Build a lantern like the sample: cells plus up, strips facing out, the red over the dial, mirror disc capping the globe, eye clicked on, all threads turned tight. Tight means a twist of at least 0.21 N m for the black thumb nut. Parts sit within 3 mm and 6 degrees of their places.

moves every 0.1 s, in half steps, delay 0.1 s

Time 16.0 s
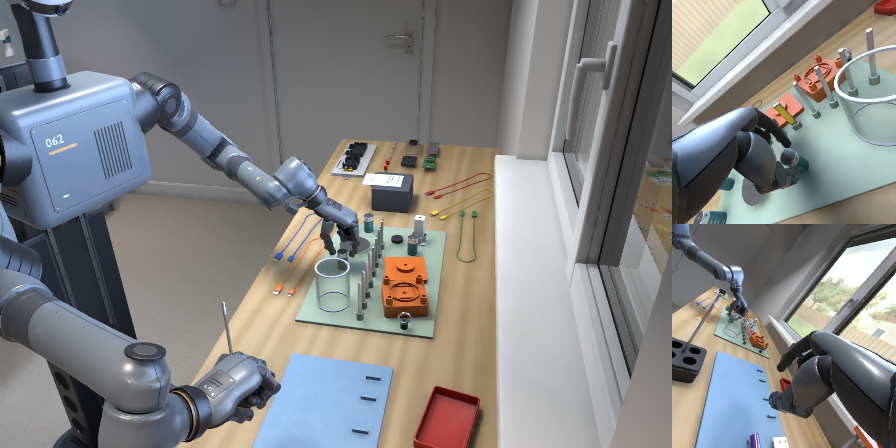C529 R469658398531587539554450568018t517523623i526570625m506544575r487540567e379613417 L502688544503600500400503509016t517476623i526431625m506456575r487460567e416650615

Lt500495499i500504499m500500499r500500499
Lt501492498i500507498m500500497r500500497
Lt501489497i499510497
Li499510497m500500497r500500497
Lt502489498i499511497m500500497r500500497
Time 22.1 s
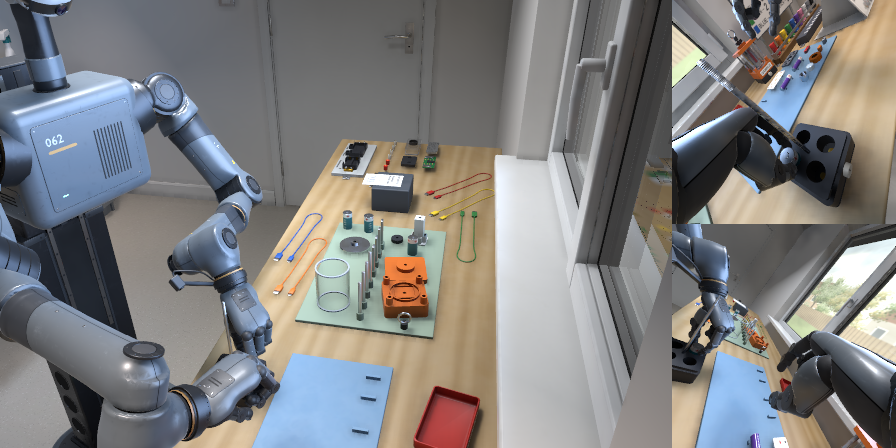C529 R469657398531587539554450568018t517523623i526570625m506544575r487540567e378613417 L457689452501600498436502577010t517471623i525435625m506455564r486457556e439657561

L502500499
hold
hold
hold
Lt501492498i499509497
Lt501497499i500503499
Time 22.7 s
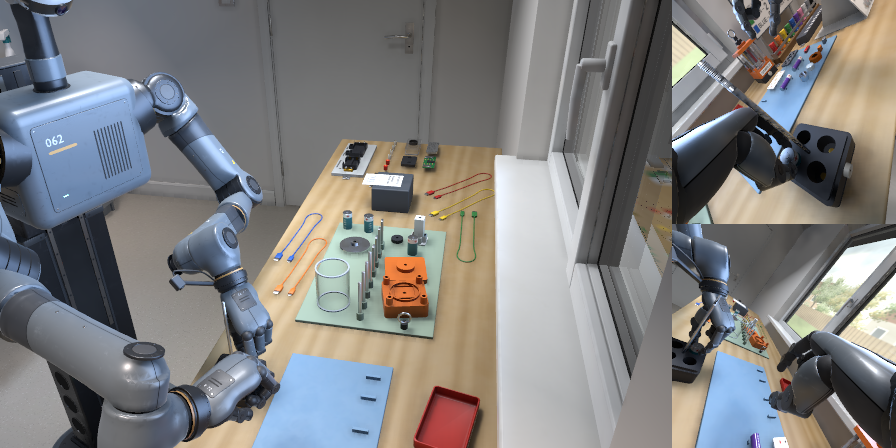C529 R469657398531587539554450568018t517523623i526570625m506544575r487540567e378613417 L457688452501600498436502577010t517471623i525435625m506455564r486457556e439657561

Lt500501500i500499500
hold
Lt500501500i500498500
Lt500502500i500498500
Lt500504500i500496500
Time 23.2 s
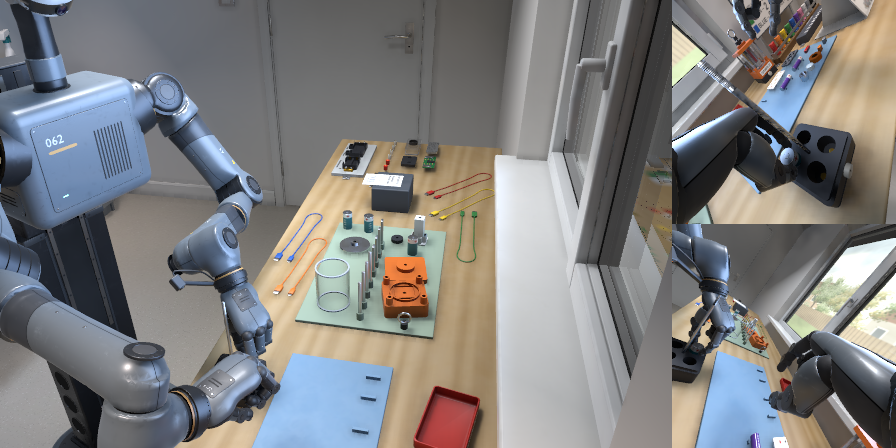C529 R469657398531587539554450568018t517523623i526570625m506544575r487540567e378613417 L457688452501600498436502577012t517473623i525433625m506455564r486457556e439657561

Li500497500
Lm500500501r500501501
Lm500501505r500501505
Lt500501500m500502507r500503506
Lm500501508r500502507
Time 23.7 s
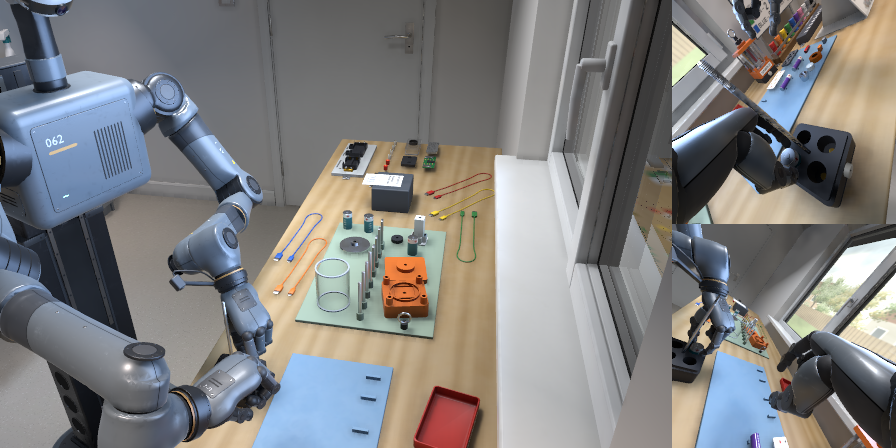C529 R469657398531587539554450568018t517523623i526570625m506544575r487540567e378613417 L457688452501600498436502577018t517477623i526430625m506455565r487458557e439657561

Lm500500506r500501505
Lr500500504
Lr500500503
Lm500500501
L499486503
